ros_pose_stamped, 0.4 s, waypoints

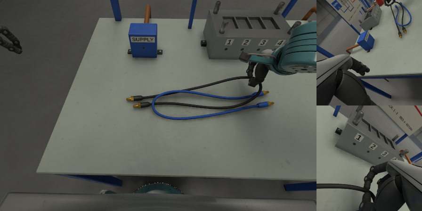R 484 -286 59, 1 0 -100, 89 -46 0, 0, tips 18 34 107, 25 51 109, 6 45 63. L 450 420 165, 0 0 -100, -65 76 0, 96, tips 15 12 123, 21 -104 125, 4 -107 125. Base. Head 1 59. Camera 168 1 419, 51 1 -86, 2 -100 0
right_pose: {position: {x: 0.4837, y: -0.2864, z: 0.0592}, orientation: {x: 0.854, y: 0.520, z: 0.002, w: 0.002}}
right_gripper: {position: 0.0000}
right_thumb: {thumb_x: 0.0180, thumb_y: 0.0336, thumb_z: 0.1071}
right_index: {index_x: 0.0250, index_y: 0.0514, index_z: 0.1088}
right_middle: {middle_x: 0.0060, middle_y: 0.0448, middle_z: 0.0629}
left_pose: {position: {x: 0.4500, y: 0.4204, z: 0.1654}, orientation: {x: -0.344, y: 0.939, z: 0.000, w: 0.001}}
left_gripper: {position: 0.0960}
left_thumb: {thumb_x: 0.0153, thumb_y: 0.0123, thumb_z: 0.1230}
left_index: {index_x: 0.0213, index_y: -0.1037, index_z: 0.1249}
left_middle: {middle_x: 0.0039, middle_y: -0.1068, middle_z: 0.1247}
base: {forward: 0.0000, left: 0.0000, turn_left: 0.000}
head: {pan: 0.020, tilt: 1.030}

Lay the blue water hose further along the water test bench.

right_pose: {position: {x: 0.4762, y: -0.2682, z: 0.1390}, orientation: {x: 0.797, y: 0.603, z: 0.006, w: 0.009}}
right_thumb: {thumb_x: 0.0181, thumb_y: 0.0391, thumb_z: 0.1032}
right_index: {index_x: 0.0206, index_y: 0.0446, index_z: 0.1041}
right_middle: {middle_x: 0.0060, middle_y: 0.0446, middle_z: 0.0629}
left_pose: {position: {x: 0.4500, y: 0.4204, z: 0.1651}, orientation: {x: -0.344, y: 0.939, z: 0.000, w: 0.001}}
left_thumb: {thumb_x: 0.0152, thumb_y: 0.0120, thumb_z: 0.1231}
left_index: {index_x: 0.0214, index_y: -0.1055, index_z: 0.1243}
left_middle: {middle_x: 0.0038, middle_y: -0.1066, middle_z: 0.1247}
head: {pan: 0.019, tilt: 1.029}
